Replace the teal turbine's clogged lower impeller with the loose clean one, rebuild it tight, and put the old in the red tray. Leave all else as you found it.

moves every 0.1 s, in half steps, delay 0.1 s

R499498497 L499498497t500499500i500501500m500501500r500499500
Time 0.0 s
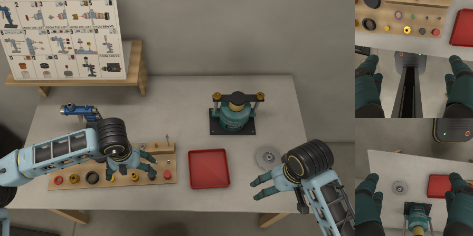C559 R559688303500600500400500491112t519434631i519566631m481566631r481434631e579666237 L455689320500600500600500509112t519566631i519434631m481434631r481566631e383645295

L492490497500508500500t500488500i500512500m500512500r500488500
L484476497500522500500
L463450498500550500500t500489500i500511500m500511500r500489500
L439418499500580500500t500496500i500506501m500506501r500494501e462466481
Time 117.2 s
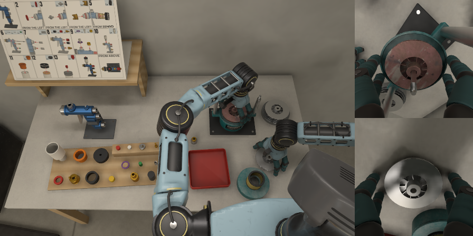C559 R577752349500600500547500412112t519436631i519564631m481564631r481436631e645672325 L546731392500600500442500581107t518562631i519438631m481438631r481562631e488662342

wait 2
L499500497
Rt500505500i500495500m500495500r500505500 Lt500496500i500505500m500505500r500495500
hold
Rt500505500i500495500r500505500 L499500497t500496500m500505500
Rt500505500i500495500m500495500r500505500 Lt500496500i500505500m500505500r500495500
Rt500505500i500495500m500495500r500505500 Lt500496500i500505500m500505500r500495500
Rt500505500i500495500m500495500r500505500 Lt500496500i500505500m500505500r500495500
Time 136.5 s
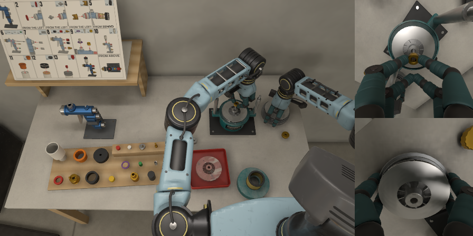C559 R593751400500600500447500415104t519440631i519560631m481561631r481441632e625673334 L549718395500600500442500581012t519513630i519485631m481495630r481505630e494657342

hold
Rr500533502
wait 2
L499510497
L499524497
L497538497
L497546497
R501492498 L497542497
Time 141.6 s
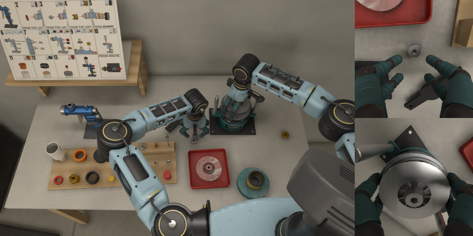C559 R546721392500600500435500424103t519440631i519560631m481560631r481441632e600660338 L505742375500600500400500504037t519527631i519473631m481473631r481527631e448662330

R503508497 L500530494
R503514497i501465502m501463502r501532502 L499544496
R501516496e491502501 L501546496
R501514496 L501540496
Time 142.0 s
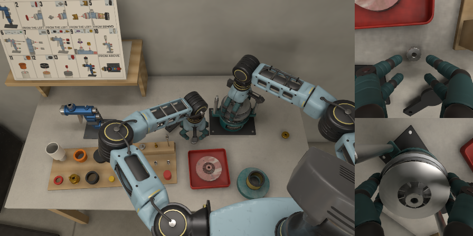C559 R546723392500600500435500424103t519441631i519560631m481560631r481441632e600661338 L505748375500600500400500504037t519527631i519473631m481473631r481527631e449665330

R501512496 L501528496t500489500i500511500m500512500r500488500
R503512497
R503516497 L501506496t500489500i500511500m500511500r500489500
R504522495 Lt500497499i500506498m500506498r500494498
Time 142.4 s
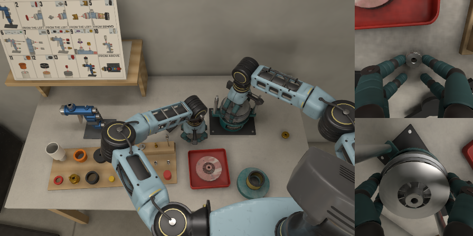C559 R546726392500600500435500424103t519441631i519560631m481560632r481441632e600661338 L505751375500600500400500504023t519519631i519480632m481483631r481517631e449666330

R504526495t499523502i501465502m501464502r501532502 Lt500490496i500517493m500514494r500486494
R501526496i501465502m501464502r501532502 Lt500484492i500527487m500522488r500478488
R501520496i501465502m501464502r501532502 Lt500483492i500527487m500520489r500480489
R501514496i501465502m501463502r501532502 Lt500480492i500529486m500516491r500484491
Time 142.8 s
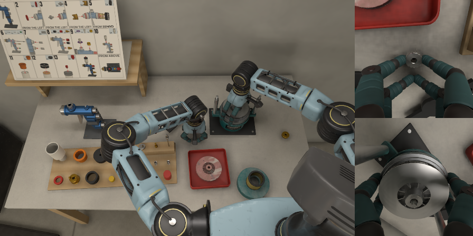C559 R546730392500600500435500424103t519441631i519560631m481560632r481441632e600663338 L505751375500600500400500504021t519518630i519481631m481494626r481506626e449667330

Ri501465502m501464502r501532502 Lm500515492r500485492
Ri501465502m501464502r501532502 Lt500481493
Ri501465502m501464502r501532502
Ri501466502m501464502r501532502
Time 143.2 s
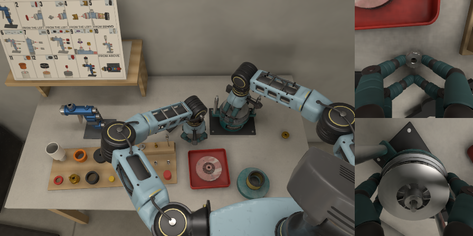C559 R546731392499600500435500424103t519441631i519560631m481560631r481441631e599664337 L505751375500600500400500504020t519518630i519481631m481495626r481505626e449667330

Ri501466502m501464502r501532502
Ri501465502m501464502r501532502
Ri501465502m501464502r501532502
R501496496500500500500i501466502m501464502r501532502
Ri501466502m501464502r501532502
Ri501466502m501464502r501532502
Ri501466502m501464502r501532502
Ri501466502m501464502r501532502
Ri501466502m501464502r501532502
Ri501466502m501464502r501532502
Ri501466502m501464502r501532502 Lm500514492r500486492
R501500496t499516503i501476503m501474503r501522503 Lm500513492r500487492
Rt500505502i500493502m500493502r500506502 Li500530486m500514492r500486492
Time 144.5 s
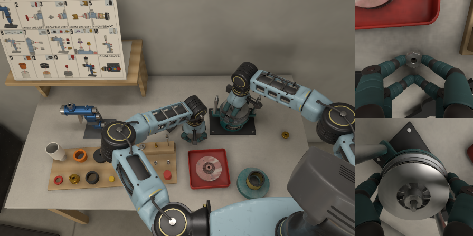C559 R546731392499600500435500424103t519441631i519560631m481560631r481441631e599664337 L505751375500600500400500504020t519518630i519481631m481495626r481505626e449667330

R503502497501500498500t500499500i500501500m500501500r500499500
Rt500497500i500504500m500504500r500497500
Rt500495500i500505500m500505500r500496500
Rt500488496i500512496m500512495r500488496
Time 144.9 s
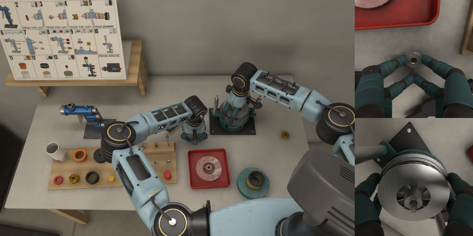C559 R546731392500600500435500424109t519438631i519563631m481564631r481437631e599664337 L505751375500600500400500504020t519518630i519481631m481495626r481505626e449667330

Rt499490496i500509496m500509496r500489495
Rt499494497i500506497m500505497r500493497
Rr500498499
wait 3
R501492496
R501476496
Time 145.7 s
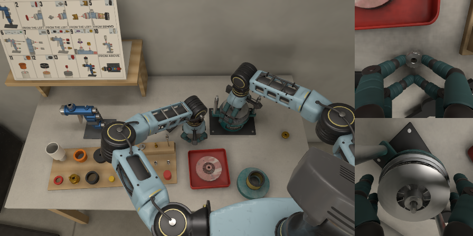C559 R546731392500600500435500424112t518427627i519572628m481572628r481427628e599664337 L505751375500600500400500504020t519518630i519481631m481495626r481505626e449667330

R501452496 L501496498
R503412499 L501486498
R503376497500502500500 L501468498
R502350494500504500500 L501434498
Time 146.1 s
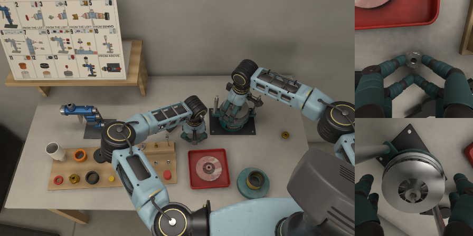C559 R546726392500600500435500424112t518427627i519572628m481572628r481428628e600662338 L505751375500600500400500504020t519518630i519481631m481495626r481505626e449666330

R504350480500514500500e508424494 L501402496
R510376451500538500500e538432494 L503368499
R517412415500568500500e570446493 L504348499
R526450378499600502500e595458492 L513334504500496500500
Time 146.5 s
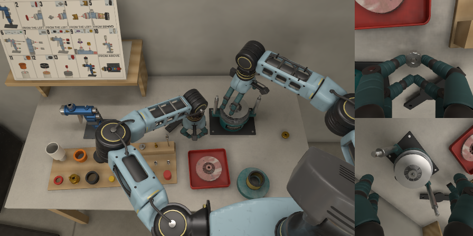C559 R546704390500600501430501428112t518427627i519572628m481572628r481428628e602651337 L504739375500600501400500504020t519518630i519481631m481495626r481505626e447662329

R533480349499622502500 L528330511500492500500
R535514330497636501500 L558334530500482500500
R538550321497642501500e593492480 L588344546498472499500t499482493i501531485m500515492r500485492
R537594318496644501500e577508483 L618374564498458499500
